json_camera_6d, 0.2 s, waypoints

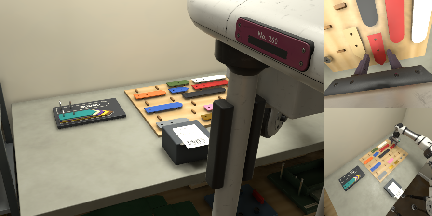R 327 -124 1483, -1 89 45, -38 -42 83, 50. Base. Camera 620, 1 -89 -45
{"arm": {"position": [0.327, -0.124, 1.483], "rotation": [-0.927, 0.162, -0.339, -0.376, -0.417, 0.827], "gripper": 0.050}, "base": [0.000, 0.000, 0.000]}

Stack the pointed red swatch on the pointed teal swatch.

{"arm": {"position": [0.326, -0.122, 1.485], "rotation": [-0.927, 0.163, -0.338, -0.375, -0.418, 0.827], "gripper": 0.050}, "base": [0.000, 0.000, 0.000]}
